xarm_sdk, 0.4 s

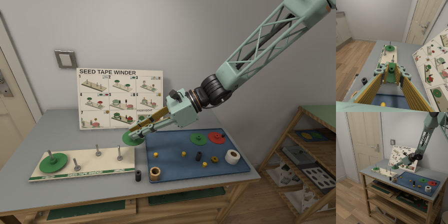R 907 -489 140, 83 -1 -56, -2 -100 0, 22. Base. Camera 908 -19 560, -20 -80 -56, -98 17 10
arm.set_servo_cartesian([907.0, -489.4, 139.5, -179.5, -56.2, -1.6])
arm.set_gripper_position(109)
base.move(0.0, 0.0, 0.0)

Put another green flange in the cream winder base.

arm.set_servo_cartesian([962.5, -469.1, 133.1, -180.0, -56.6, 0.7])
arm.set_gripper_position(2)
base.move(0.1, 0.1, 0.0)
